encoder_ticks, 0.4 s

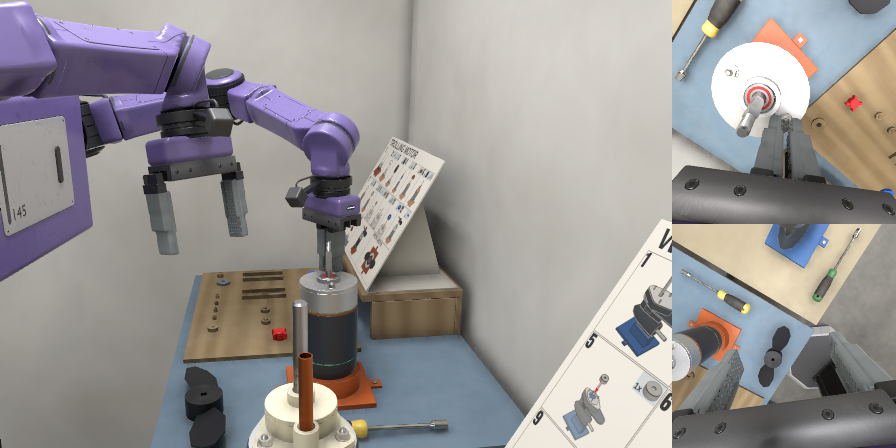R joints 123 46 77 121 -37 -113 -31, 414 -146 335, 13 -11 -98, -63 -77 0, 94. L joints 105 25 69 82 79 93 -112, 561 103 214, 0 0 -100, -69 73 0, 10. Torso joints 746. Base. Camera 598 -827 535, -3 97 -26, 100 3 0
3449,2570,2927,3430,1627,765,1694,94,3248,2336,2829,2979,2942,3109,769,10,746,0,0,2048

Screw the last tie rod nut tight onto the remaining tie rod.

3448,2569,2927,3429,1626,765,1694,94,3238,2355,2850,3001,2917,3122,1157,15,746,0,0,2048
